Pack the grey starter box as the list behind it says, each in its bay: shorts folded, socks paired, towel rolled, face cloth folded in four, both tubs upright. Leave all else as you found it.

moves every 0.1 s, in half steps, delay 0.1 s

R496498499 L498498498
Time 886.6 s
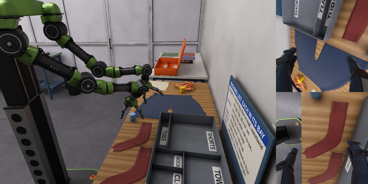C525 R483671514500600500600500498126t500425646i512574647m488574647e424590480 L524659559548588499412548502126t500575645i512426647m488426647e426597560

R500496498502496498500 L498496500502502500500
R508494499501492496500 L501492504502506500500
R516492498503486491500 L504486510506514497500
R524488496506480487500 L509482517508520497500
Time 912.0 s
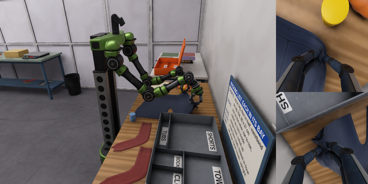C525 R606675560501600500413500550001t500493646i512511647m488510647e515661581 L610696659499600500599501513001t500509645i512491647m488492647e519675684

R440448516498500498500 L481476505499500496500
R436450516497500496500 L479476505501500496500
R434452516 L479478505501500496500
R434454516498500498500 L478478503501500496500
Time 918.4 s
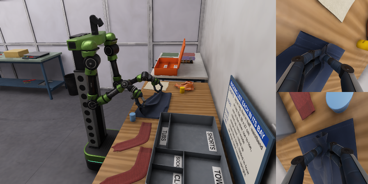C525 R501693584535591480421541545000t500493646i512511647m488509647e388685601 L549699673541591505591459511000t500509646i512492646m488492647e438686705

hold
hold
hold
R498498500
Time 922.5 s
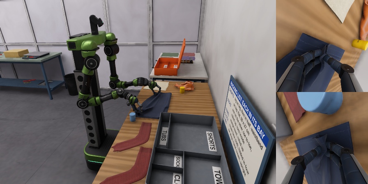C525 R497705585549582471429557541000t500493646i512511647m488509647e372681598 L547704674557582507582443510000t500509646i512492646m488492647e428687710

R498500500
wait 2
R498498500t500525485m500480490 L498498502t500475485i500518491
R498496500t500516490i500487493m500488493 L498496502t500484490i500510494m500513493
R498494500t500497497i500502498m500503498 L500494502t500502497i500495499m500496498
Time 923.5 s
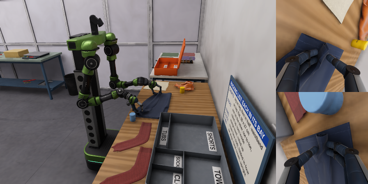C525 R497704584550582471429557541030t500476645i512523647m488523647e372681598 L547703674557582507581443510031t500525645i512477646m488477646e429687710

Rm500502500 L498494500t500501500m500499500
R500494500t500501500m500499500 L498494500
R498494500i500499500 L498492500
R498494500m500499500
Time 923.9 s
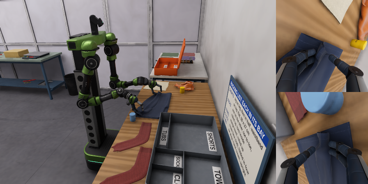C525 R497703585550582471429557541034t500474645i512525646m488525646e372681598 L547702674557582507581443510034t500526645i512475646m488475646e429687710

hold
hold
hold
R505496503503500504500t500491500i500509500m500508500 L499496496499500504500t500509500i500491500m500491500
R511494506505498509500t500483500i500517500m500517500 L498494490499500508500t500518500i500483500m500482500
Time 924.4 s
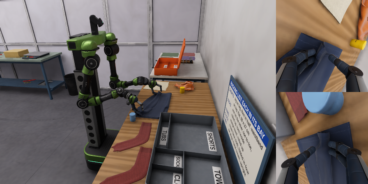C525 R497702585549582472429557541035t500473646i512525647m488526646e372681598 L547701674556582507582443510036t500527645i512474646m488474646e429687710

R520490511508498515500t500483500i500518500m500517500 L499490482499502516500i500483500
R526488514511498521500i500512500 L501488478497502523500t500511500
R533484517514498526500m500506500 L502484471496504529500m500495500
R537482518517498530500 L501482467497504533500
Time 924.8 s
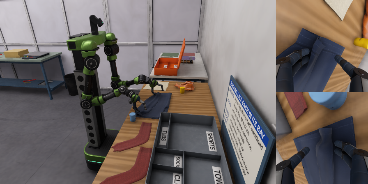C525 R501701587540589478422546544068t500457646i512542647m488542647e383684600 L547700670546589505588454510068t500543645i512458646m488458646e436687706

R540482520517496530500 L499480466497504535500
R540482520517496530500 L499482466496504537500
R538482520517496532500 L499484468496504537500
R535484519517498532500 L501486469495504535500
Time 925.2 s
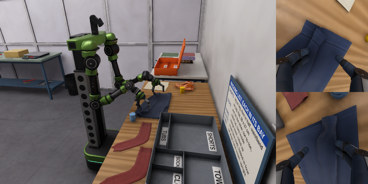C525 R508698591522597488415525546069t500456646i512542647m488543647e403687602 L547697663525597502596475508069t500544645i512457646m488457646e448685699

R531490515517498532500 L506492473497502535500
R526498512517500530500 L508500476497502535500
R524504508517500532500 L509504480497500535500
R524506508517500532500 L509506482497500535500
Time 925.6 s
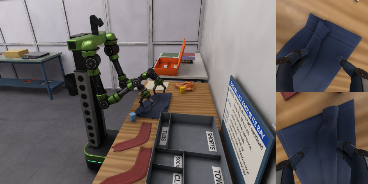C525 R513698593503600499412503546069t500456646i512542647m488543647e421686602 L548697659504600501600496507069t500544645i512457646m488457646e460681693

R523506506517500532500 L509506482495500535500
R523506506515500530500 L509508482497500535500
R517510507515500528500 L505514483497500533500
R511516508512500522500 L500520486498500527500
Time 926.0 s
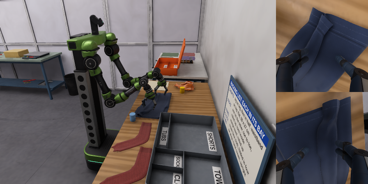C525 R517699595484598508413482546069t500456646i512542647m488543647e434682601 L549699655482598499598518507069t500544645i512457646m488457646e471675689

R499524508508500515500 L491526491499500516500
R491528509 L485528496499500508500
R489522508 L486520498
L492510499
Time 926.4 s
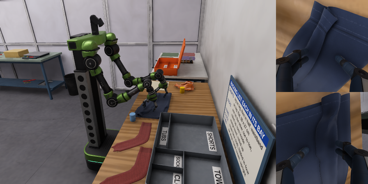C525 R516704596477597512414474545069t500456646i512542647m488543647e436682601 L548704654474597498596526507069t500544645i512457646m488457646e472675689

hold
R498500500
hold
hold
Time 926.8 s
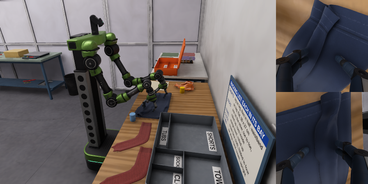C525 R516704596477597512414474545069t500456646i512542647m488543647e435682601 L547704654474597498596526507069t500544645i512457646m488457646e471675689

R492498501 L490498502
R484498502 L483498505
R475498506 L473500506
R467500507 L465498510
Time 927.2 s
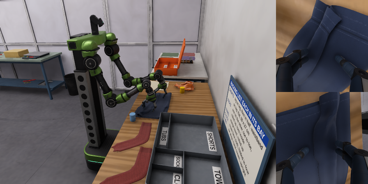C525 R514704597477597512414475545069t500456646i512542647m488543647e433683601 L545704655474597498596526507070t500544645i512457646m488457646e469676690

R461498510 L457498511
R457500511 L453498511
R455498511 L451500510
R453500509 L449500510
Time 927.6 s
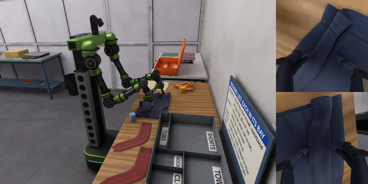C525 R507704599478597512414475545069t500456646i512542647m488543647e427684601 L537704656475597498596525507070t500544645i512457646m488457646e463679692

R453498509 L449500512
R453500509 L449498512
R455498511 L449498512
R455500511 L451500512
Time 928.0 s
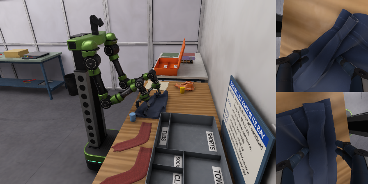C525 R499704600478597512414475545069t500456646i512542647m488543647e420686602 L529704658475597498596525507070t500544645i512457646m488457646e456682695

R457500511 L453500511
R461500508 L457500511
R469498507 L465498508
R475498506 L475498506
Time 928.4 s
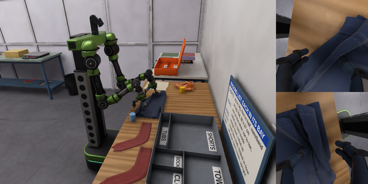C525 R492704602478597512414475545069t500456646i512542647m488543647e414687602 L521704660475597498596525507070t500544645i512457646m488457646e451684698

L484500502
L492500501
hold
hold
hold
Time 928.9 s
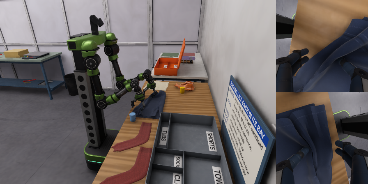C525 R491704602477597512414474545069t500456646i512542647m488543647e412687602 L519704660474597498596526507070t500544645i512457646m488457646e449684698

hold
R502500500 L504498499
R510500496 L510498498
R517500495 L520498497
R525498494 L527500494
R531498493 L533500493
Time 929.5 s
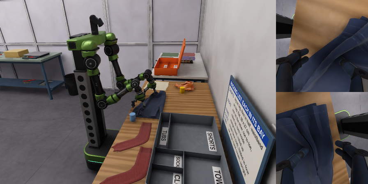C525 R493704602477597512414474545069t500456646i512542647m488543647e415686602 L522704660474597498596526507070t500544645i512457646m488457646e452683697

R535498492 L535500490
R537498492 L537498492
R537500492 L539498492
R537498490 L539498492
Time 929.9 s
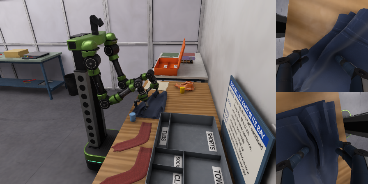C525 R499704600477597512414474545069t500456646i512542647m488543647e421686602 L528704658474597498596526507070t500544645i512457646m488457646e457682695

R535500490 L539498492
R537498492 L537498492
R537498492 L539498492
R537498492 L537498492
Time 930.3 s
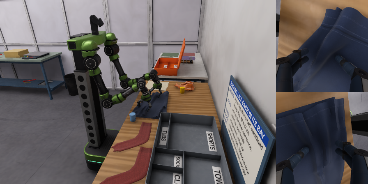C525 R506704599477597512414474545069t500456646i512542647m488543647e427684601 L536704657474597498596526507070t500544645i512457646m488457646e463679692

R535498492 L539498490
R533500493 L535498490
R531498493 L531498493
R523498494 L525498494
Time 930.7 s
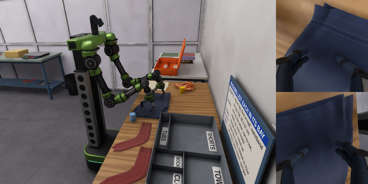C525 R513704597477597512414474545069t500456646i512542647m488543647e433683601 L543704655474597498596526507070t500544645i512457646m488457646e468677690

R517498495 L520498497
hold
hold
R500498502
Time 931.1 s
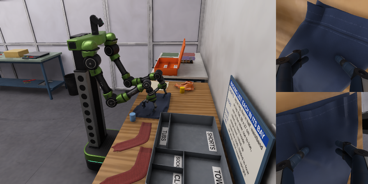C525 R516704596477597512414474545069t500456646i512542647m488543647e435682601 L546704655474597498596526507069t500544645i512457646m488457646e470675690

Rt500499500
hold
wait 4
R500500500 L500500500
R508500497t500499500 L510500496
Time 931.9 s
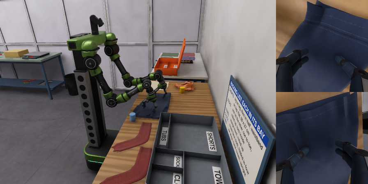C525 R516704596477597512414474545069t500456646i512542647m488543647e435682601 L546704655474597498596526507069t500544645i512457646m488457646e470675690

R517498495 L519498495
R525498494 L525498494
R527498494 L525500494
R519500495t500499500
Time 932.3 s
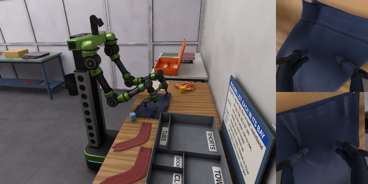C525 R520704595477597512414474545069t500456646i512542647m488543647e439681600 L550704653474597498596526507069t500544645i512457646m488457646e474673688

R508498499 L506498499
hold
hold
Lt500501500
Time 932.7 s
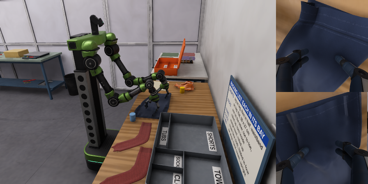C525 R521704595477597512414474545070t500456646i512542647m488543647e440680600 L551704653474597498596526507069t500544645i512457646m488457646e474673688

hold
R500500500
Rt500501500
R498500502
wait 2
Rt500499500
R498496500 L498496500
R498484500 L498484500
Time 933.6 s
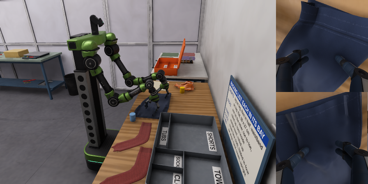C525 R522704595477597512414474545069t500456646i512542647m488543647e440680600 L551704653474597498596526507070t500544645i512457646m488457646e474673688

R498468498 L498468502
R495448497500502498500 L497448507500498498500
R491432491497502496500 L494432515499496496500
R482420478495506493500 L487424532501492492500
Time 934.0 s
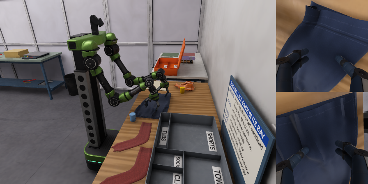C525 R521698595478597512414475545070t500456646i512542647m488543647e442679600 L551698654475597498596525508070t500544645i512457646m488457646e476672688

R472414466492508489500 L480424552502488488500
R465414457492512487500 L474426565503486483500
R460414454492512485500 L472428569505484481500
R460416454490512485500 L471430571505484483500
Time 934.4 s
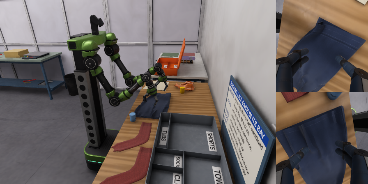C525 R517683589486599509416483551070t500456646i512542647m488543647e442679598 L548685663484599497597517515070t500544645i512457646m488457646e473674691

R460418454490512485500 L472430569505484483500
R465424455490512485500 L474434567503486483500
R467430459490512487500 L477442560504486485500
R473442468493510491500 L481452547504488489500
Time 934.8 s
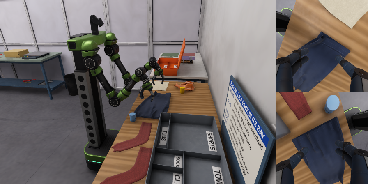C525 R511669580496600503419495558070t500456646i512542647m488543647e444678596 L544673675495600499597505525070t500544645i512457646m488457646e471676694

R480456477495506493500 L485464535503492491500
R488476486 L491478522
R493490493498502498500 L496490511502498498500
hold
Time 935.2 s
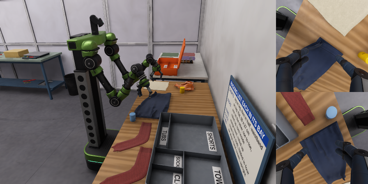C525 R508662576500600500421500561070t500456646i512542647m488543647e445678595 L542667681500600500596500529070t500544645i512457646m488457646e471676695

hold
R498498502
hold
R498490502e502490500 L498490498e500490500
R498474500e502474500 L498474500e500474500
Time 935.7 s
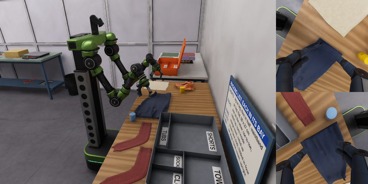C525 R507662576500600500421500561070t500456646i512542647m488543647e445677595 L542667681500600500596500530070t500544645i512457646m488457646e471676695

R498456500e504458499 L498456500e502458500
R498440500e510448498 L496442501e508448499
R498438500e512446498 L496438501e508446497
R498444500e506448499 L498444500e506448499
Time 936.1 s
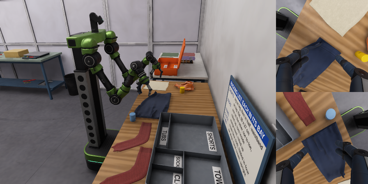C525 R507654576500600500421500561070t500456646i512542647m488543647e447669595 L542659681500600500596500530070t500544645i512457646m488457646e472668694

R498450500e502450500 L498450500e502450500
R498452500e500452500 L498452500e500450500
R498456500e496452501 L498456500e498452502
R498468500e490460502 L498468500e492460503
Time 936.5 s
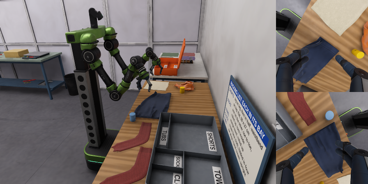C525 R508645576500600500421500561070t500456646i512542647m488543647e447660595 L542650681500600500596500530070t500544645i512457646m488457646e472659694

hold
hold
hold
hold
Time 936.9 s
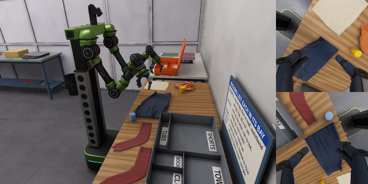C525 R507642576500600500421500561070t500456646i512542647m488543647e445657595 L542647681500600500596500530070t500544645i512457646m488457646e471656695

hold
hold
B500499502
B502494509
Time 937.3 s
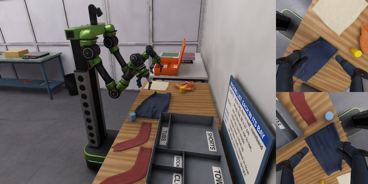C525 R508642576500600500421500561070t500456646i512542647m488543647e446657595 L542647681500600500596500530070t500544645i512457646m488457646e471656695

B505486521
B507478533
L499498494 B510472543
R497500494 B512466552
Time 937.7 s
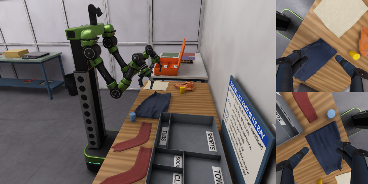C525 R514642578500600500417500555070t500456646i512542647m488543647e453657591 L540647685500600500593500537070t500544645i512457646m488457646e469656692

B515461560
B516456567
B518453572
B519452576
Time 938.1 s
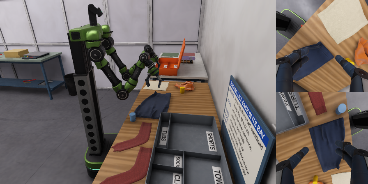C525 R531642582500600500408500538070t500456646i512542647m488543647e469657583 L536647693500600500584500554070t500544645i512457646m488457646e464656686

B520451577
B519451577
B518452575
B517454571
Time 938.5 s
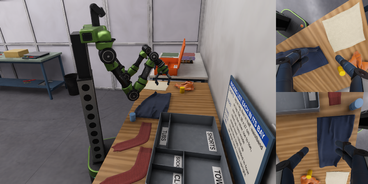C525 R550642593500600500401500516070t500456646i512542647m488543647e489657579 L530647701500600500569500572070t500544645i512457646m488457646e461656678

B516458565
B514463558
B512468549
B509474540
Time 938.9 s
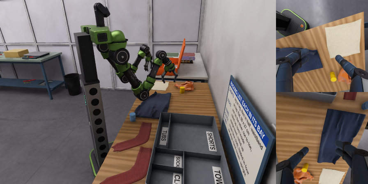C525 R564642604500600500400500497070t500456646i512542647m488543647e505657579 L523647706500600500554500584070t500544645i512457646m488457646e459656672

B506481529
B504488518
hold
hold
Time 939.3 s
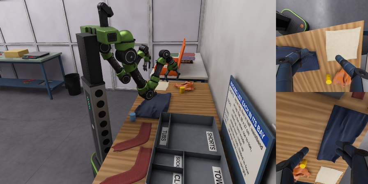C525 R568642609500600500401500489070t500456646i512542647m488543647e511657580 L520647708500600500548500588070t500544645i512457646m488457646e459656669

R497498505t500501500i500499500m500499500 L498500500t500499500i500501500m500501500 B500500500
R506504513500498500500t500509500i500491500m500491500 L503506495t500491500i500509500m500509500
R518514527500496500500t500512500i500488500m500488500 L514516488498498498500t500488500i500512500m500512500
R529526546500492502500t500512500i500488500m500488500 L526528482495496497500t500488500i500512500m500512500
